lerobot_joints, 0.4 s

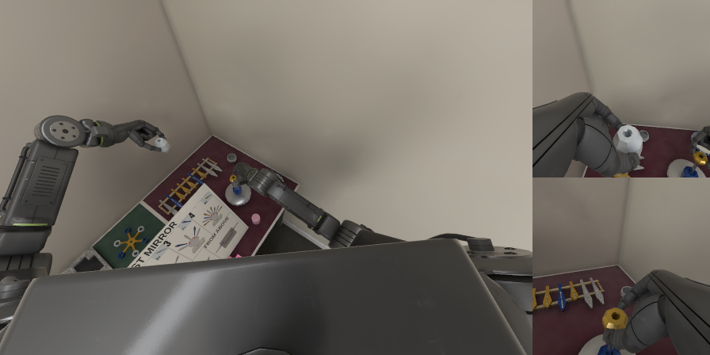R joints 15 9 -49 90 5 -43 60, 473 94 157, 3 56 -83, 99 7 8, 15, tips 13 19 105, 13 58 105, 6 37 55, -8 35 48, -18 35 44. L joints 14 53 -4 102 84 -67 13, 504 292 353, -10 -56 -82, -98 18 0, 17, tips 12 -18 104, 12 -59 105, 6 -38 52, -9 -36 47, -18 -35 42. Torso joints 910. Base. Head -5 61. Camera 119 -4 782, 48 -4 -88, -9 -100 0
{"right_j1.pos": 15.4, "right_j2.pos": 8.7, "right_j3.pos": -49.0, "right_j4.pos": 89.9, "right_j5.pos": 5.2, "right_j6.pos": -42.5, "right_j7.pos": 59.6, "right_grip.pos": 19, "right_thumb_x.pos": 12.7, "right_thumb_y.pos": 19.3, "right_thumb_z.pos": 104.7, "right_index_x.pos": 13.0, "right_index_y.pos": 57.6, "right_index_z.pos": 105.2, "right_middle_x.pos": 5.5, "right_middle_y.pos": 37.0, "right_middle_z.pos": 54.8, "right_ring_x.pos": -8.1, "right_ring_y.pos": 35.3, "right_ring_z.pos": 48.4, "right_little_x.pos": -17.9, "right_little_y.pos": 34.8, "right_little_z.pos": 43.9, "left_j1.pos": 14.5, "left_j2.pos": 52.9, "left_j3.pos": -4.0, "left_j4.pos": 101.9, "left_j5.pos": 83.9, "left_j6.pos": -67.2, "left_j7.pos": 12.9, "left_grip.pos": 22, "left_thumb_x.pos": 12.3, "left_thumb_y.pos": -18.4, "left_thumb_z.pos": 104.4, "left_index_x.pos": 12.5, "left_index_y.pos": -58.9, "left_index_z.pos": 105.1, "left_middle_x.pos": 5.5, "left_middle_y.pos": -37.8, "left_middle_z.pos": 52.5, "left_ring_x.pos": -8.9, "left_ring_y.pos": -35.6, "left_ring_z.pos": 47.1, "left_little_x.pos": -18.4, "left_little_y.pos": -34.9, "left_little_z.pos": 42.4, "t1.pos": 909.8, "forward.pos": 0.0, "left.pos": 0.0, "turn_left.pos": 0.0, "pan.pos": -4.9, "tilt.pos": 60.9}

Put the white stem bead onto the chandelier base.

{"right_j1.pos": 14.5, "right_j2.pos": 6.6, "right_j3.pos": -49.1, "right_j4.pos": 79.5, "right_j5.pos": 3.6, "right_j6.pos": -33.2, "right_j7.pos": 59.1, "right_grip.pos": 1, "right_thumb_x.pos": 13.0, "right_thumb_y.pos": 25.7, "right_thumb_z.pos": 103.7, "right_index_x.pos": 12.9, "right_index_y.pos": 51.8, "right_index_z.pos": 104.0, "right_middle_x.pos": 5.5, "right_middle_y.pos": 37.0, "right_middle_z.pos": 54.9, "right_ring_x.pos": -8.2, "right_ring_y.pos": 36.2, "right_ring_z.pos": 48.1, "right_little_x.pos": -17.6, "right_little_y.pos": 34.8, "right_little_z.pos": 44.0, "left_j1.pos": 14.5, "left_j2.pos": 52.9, "left_j3.pos": -4.0, "left_j4.pos": 101.9, "left_j5.pos": 84.0, "left_j6.pos": -67.2, "left_j7.pos": 12.9, "left_grip.pos": 2, "left_thumb_x.pos": 13.7, "left_thumb_y.pos": -33.7, "left_thumb_z.pos": 100.4, "left_index_x.pos": 14.6, "left_index_y.pos": -44.0, "left_index_z.pos": 101.2, "left_middle_x.pos": 5.5, "left_middle_y.pos": -37.8, "left_middle_z.pos": 52.4, "left_ring_x.pos": -9.1, "left_ring_y.pos": -35.9, "left_ring_z.pos": 47.1, "left_little_x.pos": -18.1, "left_little_y.pos": -34.9, "left_little_z.pos": 42.3, "t1.pos": 909.8, "forward.pos": 0.0, "left.pos": 0.0, "turn_left.pos": 0.0, "pan.pos": -4.9, "tilt.pos": 60.9}
